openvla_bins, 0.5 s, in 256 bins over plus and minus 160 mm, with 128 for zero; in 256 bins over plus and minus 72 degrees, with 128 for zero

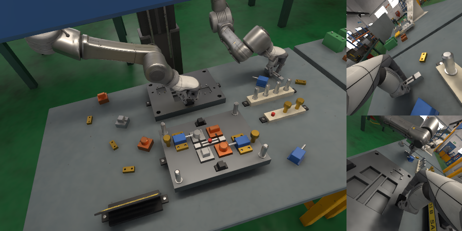R 66 -63 846, 11 64 76, 96 -27 8, 8, tips 16 33 134, 17 66 136, 7 48 68, -11 47 60. L 456 -195 940, 19 63 75, -89 43 -13, 4, tips 16 -35 134, 17 -64 136, 7 -47 80, -11 -43 71. Base. Camera 643, -11 -66 -74

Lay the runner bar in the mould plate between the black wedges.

128 127 127 128 128 128 57 123 90 140 122 169 142 128 127 134 128 125 135 106 115 108 129 135 136 0 131 105 117 132 148 117 128 128 124 128 128 124 128 128 128
